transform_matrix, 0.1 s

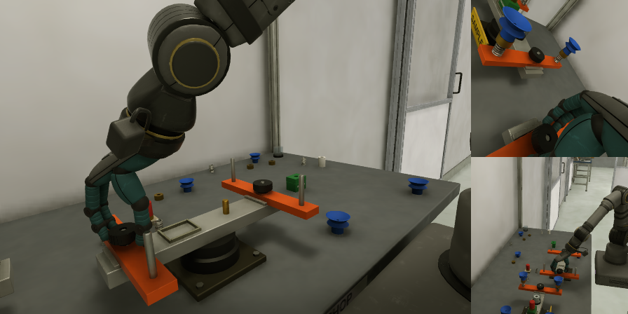R 366 306 95, -1 -1 -100, 90 44 -2, 38, tips 13 14 105, 18 65 105, 3 64 105. Base. Camera 58 380 247, 76 -61 -23, -63 -77 -6
matrix: -0.439 0.898 -0.011 0.366 0.898 0.439 -0.012 0.306 -0.006 -0.015 -1.000 0.095; gripper: 0.038; thumb: 0.013 0.014 0.105; index: 0.018 0.065 0.105; middle: 0.003 0.064 0.105
base: 0.000 0.000 0.000

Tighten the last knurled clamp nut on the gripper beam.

matrix: -0.702 0.712 -0.007 0.368 0.712 0.702 -0.007 0.306 0.000 -0.010 -1.000 0.096; thumb: 0.012 0.014 0.105; middle: 0.003 0.063 0.105
